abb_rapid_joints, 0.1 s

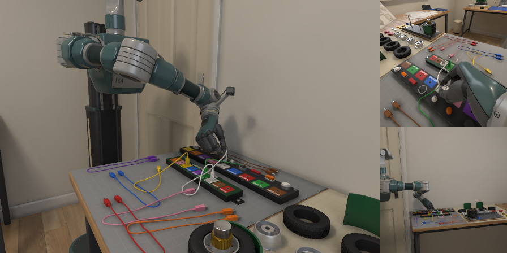R joints 85 -6 -112 88 -127 106 10, 532 111 53, 58 13 -80, 17 -98 -3, 0, tips 12 36 124, 17 56 126, 7 44 66, -10 42 59, -22 41 53. Torso joints 639. Base. Camera 980 -445 293, -72 66 -21, 67 74 3
MoveAbsJ [85.3,-5.9,-111.6,87.9,-127.1,105.5,10.4], vmax, fine, tool0;
g_MoveTo 0.0;
Set_thumb [11.9,35.8,124.2];
Set_index [16.7,56.0,126.3];
Set_middle [6.6,44.4,66.5];
Set_ring [-9.7,41.8,58.9];
Set_little [-21.7,40.7,53.4];
Set_torso [638.5];
Set_base [0.0,0.0,0.0];

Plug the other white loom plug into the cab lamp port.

MoveAbsJ [84.2,-5.2,-110.5,88.1,-128.8,106.4,9.6], vmax, fine, tool0;
g_MoveTo 0.3;
Set_thumb [13.2,43.0,122.2];
Set_index [17.7,48.0,123.6];
Set_middle [6.6,44.3,65.9];
Set_ring [-9.7,41.8,59.0];
Set_little [-21.2,40.6,52.7];
Set_torso [637.3];
Set_base [-0.1,0.0,0.0];
